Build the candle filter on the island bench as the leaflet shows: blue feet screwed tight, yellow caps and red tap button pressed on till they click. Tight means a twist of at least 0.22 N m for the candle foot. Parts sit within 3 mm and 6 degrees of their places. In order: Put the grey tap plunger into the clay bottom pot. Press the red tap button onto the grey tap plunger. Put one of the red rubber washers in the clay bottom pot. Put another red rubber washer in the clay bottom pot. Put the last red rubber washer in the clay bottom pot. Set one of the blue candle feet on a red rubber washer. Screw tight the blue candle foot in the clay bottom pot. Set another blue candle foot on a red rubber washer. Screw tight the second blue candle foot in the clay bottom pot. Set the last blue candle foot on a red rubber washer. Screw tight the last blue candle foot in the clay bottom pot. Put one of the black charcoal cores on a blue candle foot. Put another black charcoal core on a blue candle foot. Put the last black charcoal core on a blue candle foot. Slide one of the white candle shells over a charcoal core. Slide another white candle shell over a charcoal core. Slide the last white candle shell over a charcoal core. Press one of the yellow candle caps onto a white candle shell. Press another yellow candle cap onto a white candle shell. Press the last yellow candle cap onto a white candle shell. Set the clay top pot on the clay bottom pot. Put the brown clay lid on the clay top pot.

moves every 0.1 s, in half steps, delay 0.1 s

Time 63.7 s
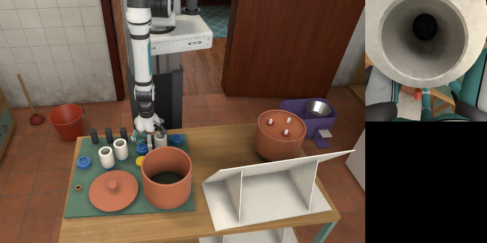C543 R463729471500600500401500515035t500474632i613464629m515521632r485521632l387463629e465566484

Rt500501501m499500501
Rt500504501m497497501r502497501
hold
Rt500504500m497496500r503496500
Rt500504500m497496500r503496500
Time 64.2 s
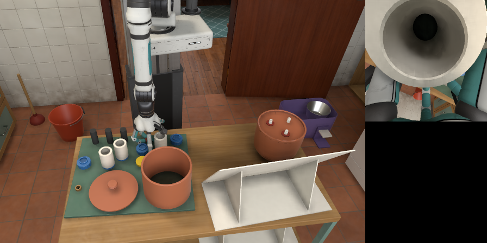C543 R463729471500600499401500515027t500479632i613464629m512518632r487518632l387463629e465566484

Rt500499500m501500500
Rt500500499i499500501m500499499r500500499l501500501
Rt500502498i495501504m499498498r501498498l504501504
Ri494502505m498498499l506502505
R500496503i494502505l506502506
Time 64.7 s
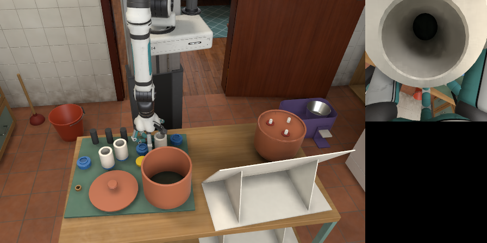C543 R463730471500600500401500515027t500479631i610464631m513517631r487517631l389464631e465566483

R500488503i494502505r501499500l505502504
R500476503i494502505l506502505
R499464502i494502504m499498499r501498499l506502504
R499452502t500503499i494502504m498497498l506502504
